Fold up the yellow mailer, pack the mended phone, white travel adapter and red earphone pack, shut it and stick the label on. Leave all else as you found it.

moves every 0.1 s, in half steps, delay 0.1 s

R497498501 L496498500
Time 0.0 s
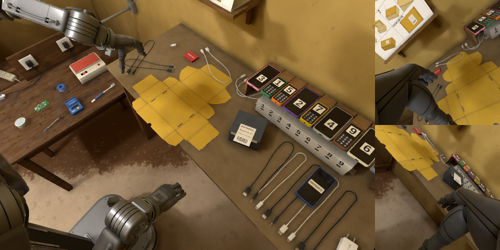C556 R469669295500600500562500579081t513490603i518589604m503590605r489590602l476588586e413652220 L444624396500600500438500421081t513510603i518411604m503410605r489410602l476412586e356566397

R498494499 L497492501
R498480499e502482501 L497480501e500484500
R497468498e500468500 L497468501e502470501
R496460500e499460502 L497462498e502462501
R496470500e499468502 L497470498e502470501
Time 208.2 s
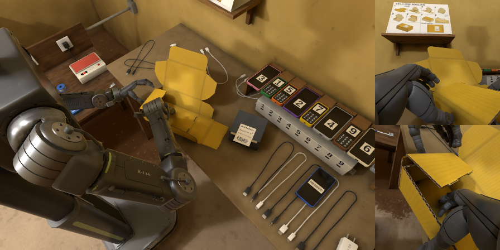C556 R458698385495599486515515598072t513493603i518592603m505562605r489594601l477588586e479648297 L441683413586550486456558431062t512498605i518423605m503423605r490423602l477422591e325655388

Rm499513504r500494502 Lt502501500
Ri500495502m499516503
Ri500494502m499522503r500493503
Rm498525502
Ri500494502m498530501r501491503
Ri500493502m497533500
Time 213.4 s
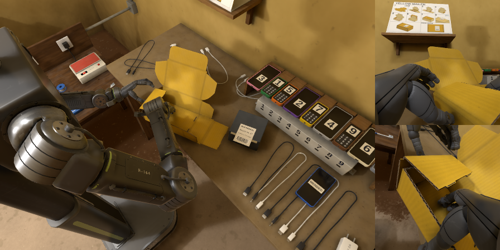C556 R458698386495599487514513598081t513493603i518589604m503587603r489590602l477588586e479648297 L441683413586550486456557431062t512498605i518423605m503423605r490423602l477422591e325655388

Rm500477503
Rm500482503
Rm500487504 Lt502500500
Rm500492504
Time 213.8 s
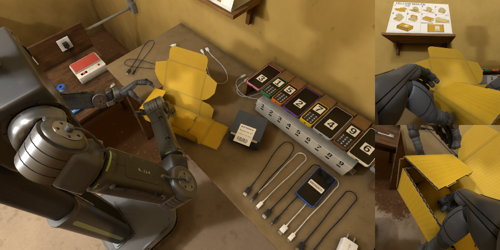C556 R458698386495599486514515598077t513493603i518590604m503576604r489591602l477588586e479647297 L441683413586550486455557431062t512498605i518423605m503423605r490423602l477422591e325655388

Ri500499500m501494504 Lt502501500
Rm501497505
Rm501499505
Rm500502505
Rm500505505
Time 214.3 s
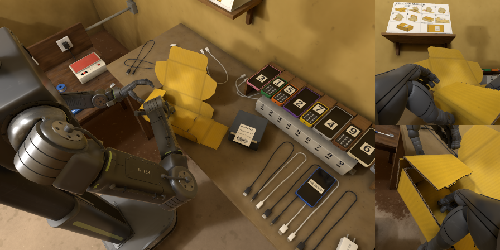C556 R458698386495599486515515598075t513494603i518586605m504576605r489590602l477588586e479647297 L441683413586550486455558431062t512498605i518423605m503423605r490423602l477422591e325654388

Ri500504499m500507504
Rm500508504
Ri500503499m501511503
Rm501514502
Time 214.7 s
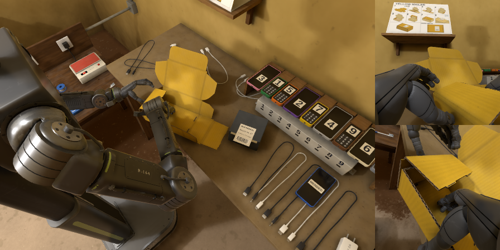C556 R457697386495599486515514598077t513494603i518588605m503577605r489590602l477588586e479647297 L441683413586550486456558431062t512498605i518423605m503423605r490423602l477422591e325654388

Rm501516502
Rm501517502 Lt502500499
Rm501518501
Rm501519500
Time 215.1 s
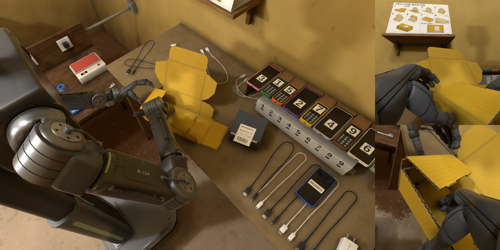C556 R457697385495599486515514598078t514494603i518588605m503579606r489590602l477588586e479647297 L441683413586550486455558432062t512498604i518423605m503423605r490423602l477422591e325654388

Rm501520499 Lt502500500
Rm501521499
Rm501522498
Rm501523498
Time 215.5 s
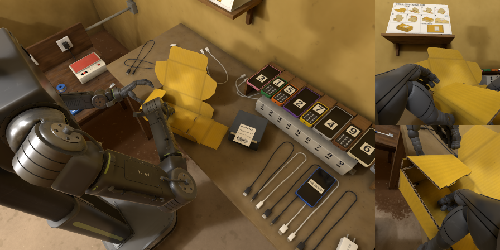C556 R457697385495599486515514598078t514494603i518588605m503580606r489590602l477588586e479648297 L441683413586550486456558432062t513498604i518423605m503423605r490423602l477422591e325655388

Rm501524497 Lt502500501
Rt499500500m501525497
Rm501525496 Lt502499501
Rm501526496
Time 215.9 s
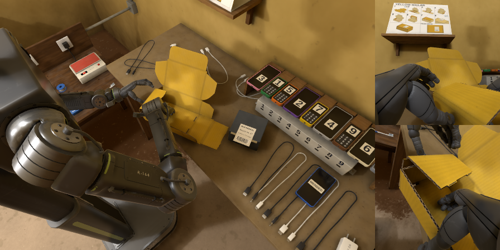C556 R457697385495599486515514598079t513494603i518588605m503581605r489590602l477588586e479648297 L441683412586550486456558432062t513498604i518423605m503423605r490423602l477422591e325654388

Rm501526495
Rm501527495
Lt502500500
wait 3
Rm501527495
hold
Rm502528495
Rm502527495
hold
hold
Lt501500499
Ri500501500
Rm501527495
hold
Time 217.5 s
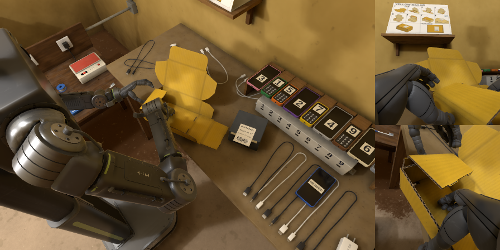C556 R457698384495599486515515598080t513494603i518589604m504583603r489590602l477588586e479648297 L441683412586550486456558432062t513498604i518423605m503423605r490423602l477422591e325655388

Ri500501500
Lt501500501
Rm501526496
Lt501499501
hold
Rt501500500
hold
hold
Rm501525496
Rt499500500
hold
Rm501525497
hold
Rt499500500
Rm501524497 Lt501499499
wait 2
Rm501524498 Lt501500500
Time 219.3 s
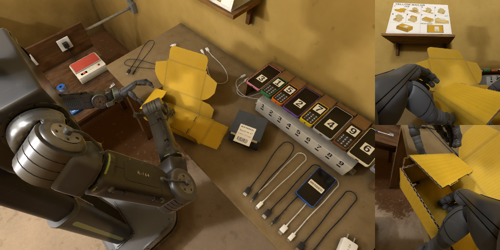C556 R457698384495599486515515598080t513493603i518589604m503583603r489590602l477588586e479648297 L441683412586550486455558432062t513498605i518423605m503423605r490423602l477422591e325655388

hold
Rm501523498
Rt499500500 Lt501499501
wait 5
Rm501523498
hold
Rt499501500m501522499 Lt501500500
Ri500502499
hold
Rt499500500
hold
hold
hold
hold
Ri500504498m502523498
hold
hold
Lt501500499
Ri501504498
hold
Lt501500500
hold
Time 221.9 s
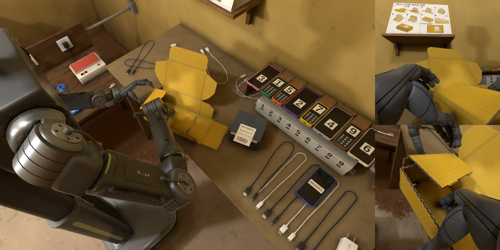C556 R457698384495599486515515598080t513493603i518589604m504583603r489590602l477588586e479648297 L441683412586550486456558432062t513498604i518423605m503423605r490423602l477422591e325655388

Ri500504498
hold
Ri500505498 Lt501499501
Ri500505497
Ri500505497
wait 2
Rt500501500
Ri500504498 L502504507499498502500t500497500i500504500m500504500r500504500l500504501
Rm501522499 L494506510493492499500t500491500i500510500m500510500r500510500l500509501
L486510514486486498500t500489500i500512500m500512500r500512500l500512501
L479512516480482499500t500489500i500512500m500512500r500511500l499510499
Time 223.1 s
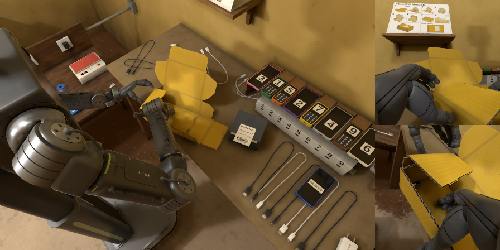C556 R457698384495599486515515598080t513494603i518590604m504583603r489590602l477588586e479648297 L440683413586550487456557431055t512495605i518428605m503427605r490428602l477427592e325655387

L476512519477480499500t501491500i500505500m500505500r500505500l499502499
L475512521477480499500t501497500i500504500m500504500r500504500l500502500
R501526498 L477510528477482502500t501497500r500502500
R503514497i500501499 L482508540474492507500t501496499i500504500
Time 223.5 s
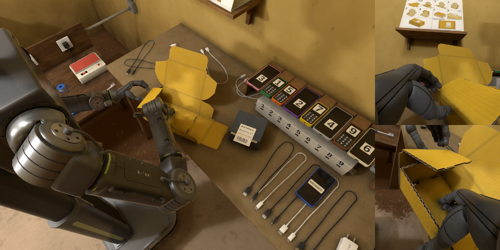C556 R457698384495599486515515598080t513494603i518591604m503583603r489590602l477588586e479648297 L436684415587548490464549421034t512484605i518438605m503438605r490438602l477435592e323654380

R501504493i500499500m501522498 L488504555471502512500t501484496i500509498m500504499l500501500
R499496486m501523498 L492500566469508516500t500499500i500499500m500501500
R498490480t500497501i500501500m501522497 L493494567471514520500i500497500
R501480474t500496500 L493486552478520523500m500498501
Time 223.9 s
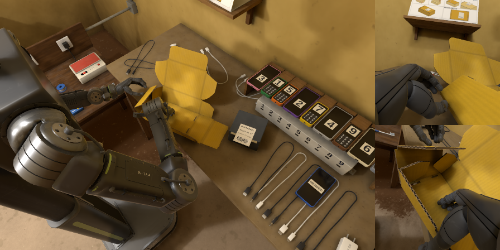C556 R457697383494599484515517597081t513494603i517587605m504592605r489590602l477588586e479647296 L434685422585550484463536414020t513475603i518444604m503441605r490439602l477437592e323654380

R506462471497498503500m500504498 L494476529487528528500
R519438469509496508500m499491503 L495470506494534532500
R533420470521494512500m499487504 L497466495500536534500
R547410472527494517500t500499500m499486503 L498466490503538534500
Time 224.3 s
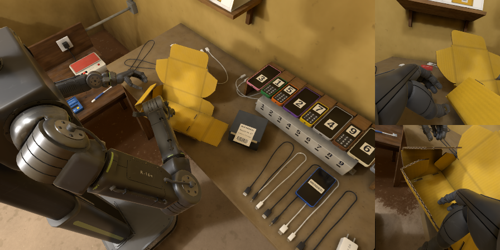C556 R458692380493598483514518597081t513490603i518589604m504604602r489590602l477588586e481645292 L433683428574559468448521417030t513482605i518440605m503439606r490439602l477437592e322653389

R562412476529496519500 L501464490503538534500
R585428477520502514500 L499466489503538534500
R606448476509508508500 L499466489503538534500
R623466475500514503500 L500466487503540534500
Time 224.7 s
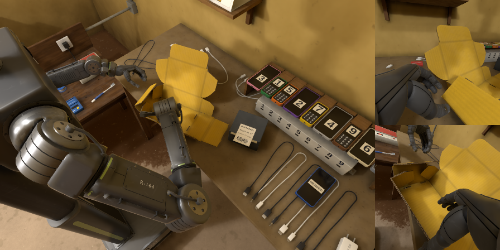C556 R467679376484599496511506599081t513489603i518589604m503590605r489590602l477588586e487637281 L432678426555571456430510430030t513482605i518440605m503439606r490439602l477437592e322650401

R631478477496518499500 L502466488503540534500e533472588
R636486478491520498500 L502464488501540533500e542474584
R636494484490520497500 L502464488501538533500
R632510495490518497500 L503464487501538533500
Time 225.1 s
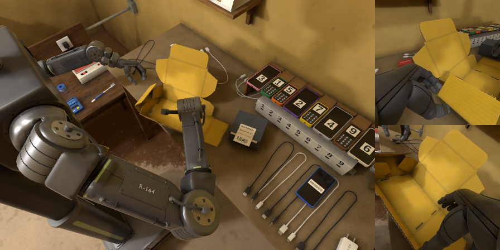C556 R486674373483598497519507598081t513489603i518589604m503590605r489590602l477588586e492629276 L432673424531580448416497446030t513482605i518440605m503439606r490439602l477437592e327645415

R627526510491518495500 L507466485503538534500e561466583
R620542525491516495500 L520466480506538534500e577464583
R605548530492514494500 L538468470511534530500e595466580
R570536522 L567474454518526525500e615474568
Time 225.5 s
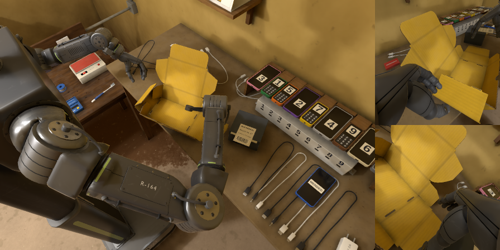C556 R507677373484598493528512595081t513489603i518589604m503590605r489590602l477588586e494627281 L433668421505584446408482464030t513482605i518440605m503439606r490439602l477437592e336641428

R537520512 L588482441524518518500e633476556
L605486431528514513500e647474545
L607494428532510509500e651470535
L603506430537508505500e647468521
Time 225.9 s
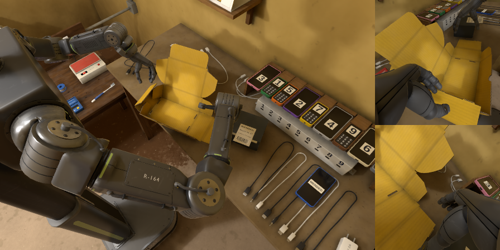C556 R516682376485598491532513594081t513489603i518589604m503590605r489590602l477588586e494628287 L444665414488589455407474473030t513482605i518440605m503439606r490439602l477437592e355637437

L592522436541506501500e631470508
L571542447547504497500e608474499
R497500500 L553558456548502493500e588478495
L536570463549502491500e576482490
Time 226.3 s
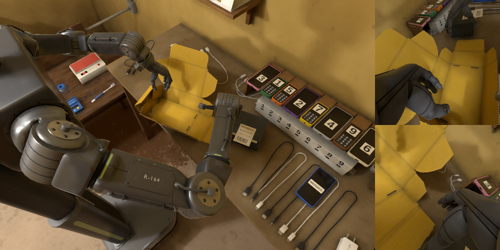C556 R516682376485599491532513594081t513489603i518589604m503590605r489590602l477588586e494629287 L461669404484596479407478471030t513482605i518440605m503439606r490439602l477437592e379631440

L528576469543502492500e567484488
L518582481530502492500e552484491
L511586491518500494500e532496490
L504590498
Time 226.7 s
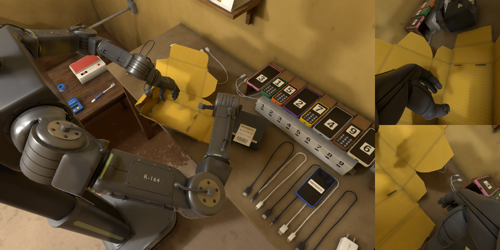C556 R516682376485599491532513594081t513489603i518589604m503590605r489590602l477588586e494629287 L466681400487599500406488468030t513482605i518440605m503439606r490439602l477437592e388629438

L499588502
L496580502500500500500
L497568503
L497556500
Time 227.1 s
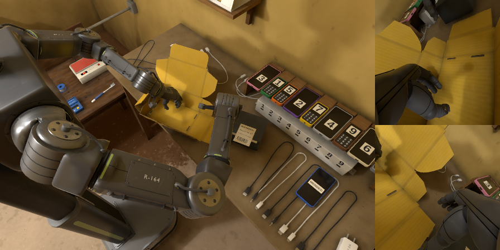C556 R516682376485599491532513594081t513489603i518589604m503590605r489590602l477588586e494629287 L466693400488599502406490467030t513482605i518440605m503439606r490439602l477437592e389632436

L497544500
hold
L493526499
Li500497502
